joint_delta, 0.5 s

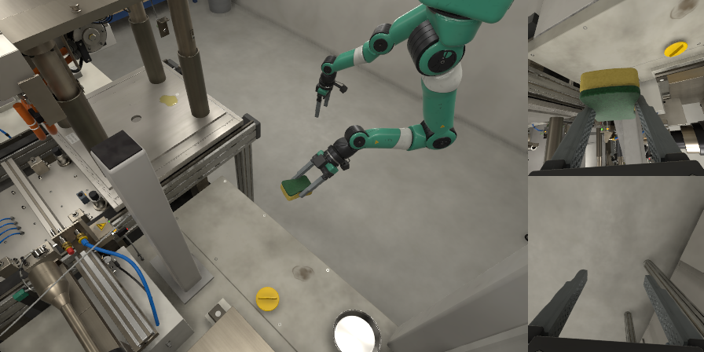R joints -9 35 20 0 -55 9, 370 -143 885, 0 0 -100, 0 100 0, 80. L joints 34 -31 123 -24 -48 32, 189 415 1058, 40 64 -66, -84 54 0, 53. Torso joints 524. Base. Camera -51 983 1946, 33 -49 -81, -83 -56 0

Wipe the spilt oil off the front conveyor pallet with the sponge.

R500500501500498500500 L500500500499500501499 B620405454
